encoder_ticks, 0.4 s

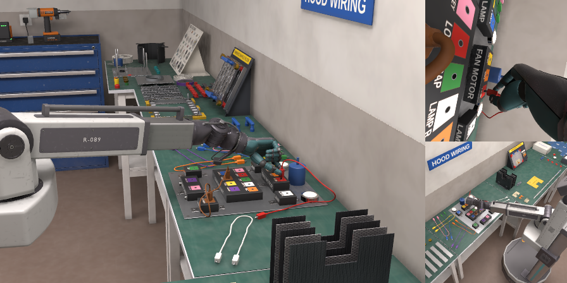R joints -27 80 128 -56 -31 0, 778 242 68, 60 -56 -58, 71 70 5, 0, tips 15 41 122, 16 64 122, 7 33 70, -8 29 64, -17 31 57. Torso joints 593. Base. Camera 361 -1213 678, 14 94 -33, 99 -15 0
1746,2961,128,1413,1700,2049,0,15,41,122,16,64,122,7,33,70,-8,29,64,-17,31,57,593,0,0,2048

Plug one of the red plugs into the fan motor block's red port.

1745,2958,127,1409,1700,2053,1,17,56,115,18,48,118,7,33,70,-9,29,63,-16,31,58,593,0,0,2048
